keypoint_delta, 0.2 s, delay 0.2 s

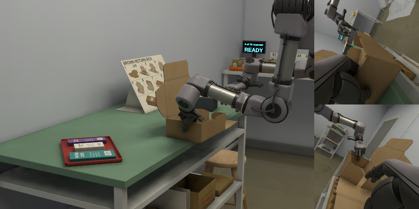R 354 451 2120, -29 89 -36, -66 -45 -60, 96, tips 16 -8 124, 26 103 125, 5 104 125, -11 40 66, -27 38 60. L 112 483 1794, -35 87 34, -53 11 -84, 3, tips 14 -48 121, 22 -66 124, 5 -67 124, -12 -43 55, -28 -40 51. Base. Camera 1379, 0 21 98, 100 0 0

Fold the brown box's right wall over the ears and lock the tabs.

R516559484482488484517513516t499511500i498484500m500482500r500501501l500500500 L503511500504502499500504492t507469480i499517494m500518492r500500501l500501501 B500500500
